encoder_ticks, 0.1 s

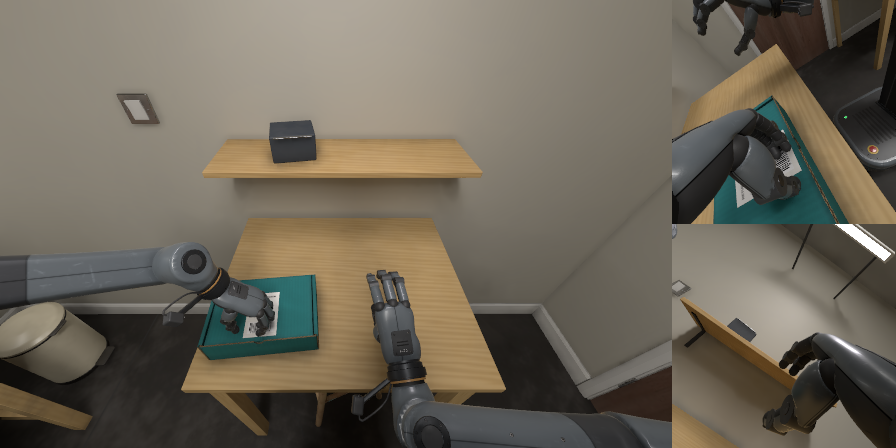R joints 18 60 -76 142 102 80 -82, 427 -83 978, 92 11 -37, 36 5 93, 62, tips 17 7 124, 27 86 125, 6 86 125, -16 86 121. L joints 69 85 -100 110 -61 40 115, 403 202 877, -9 16 -98, -12 98 17, 35, tips 17 -20 124, 26 -72 124, 6 -71 123, -15 -73 121. Torso joints 680. Base. Head 0 42. Camera 132 0 1442, 74 0 -67, 0 -100 0
2248,2731,1181,3665,3208,2953,1113,62,17,7,124,27,86,125,6,86,125,-16,86,121,2830,3016,912,3301,1354,2508,3354,35,17,-20,124,26,-72,124,6,-71,123,-15,-73,121,680,0,0,2048,2048,2526

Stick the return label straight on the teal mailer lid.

2249,2730,1183,3665,3211,2953,1112,62,17,7,124,27,86,125,6,86,125,-16,86,121,2829,3014,910,3297,1351,2509,3356,38,17,-20,124,26,-74,125,6,-75,125,-15,-74,121,680,0,0,2048,2047,2526
